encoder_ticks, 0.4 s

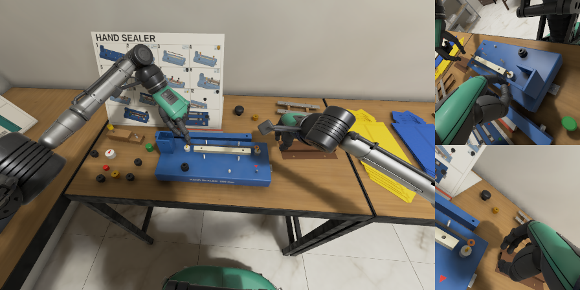R joints 45 50 -51 124 24 -79 59, 501 -149 76, 9 1 -100, 100 0 9, 18, tips 15 30 124, 24 63 125, 6 63 125, -10 40 66, -21 39 60. L joints 64 30 -46 68 84 -100 -90, 542 177 62, 5 9 -99, 46 88 11, 0, tips 33 -78 94, 29 -110 121, 5 -40 64, -10 -37 58, -22 -37 55. Torso joints 214. Base. Head 4 43. Camera 151 6 495, 61 6 -79, 8 -100 -1
2555,2617,1471,3458,2316,1154,2721,18,15,30,124,24,63,125,6,63,125,-10,40,66,-21,39,60,2776,2392,1530,2825,3004,912,1027,0,33,-78,94,29,-110,121,5,-40,64,-10,-37,58,-22,-37,55,214,0,0,2048,2098,2534

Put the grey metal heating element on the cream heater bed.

2555,2617,1471,3458,2316,1155,2721,18,15,31,124,24,63,125,6,63,125,-10,40,66,-21,39,59,2771,2384,1528,2839,3000,917,1044,0,33,-78,94,29,-110,121,5,-40,64,-10,-37,58,-22,-37,55,214,0,0,2048,2098,2534
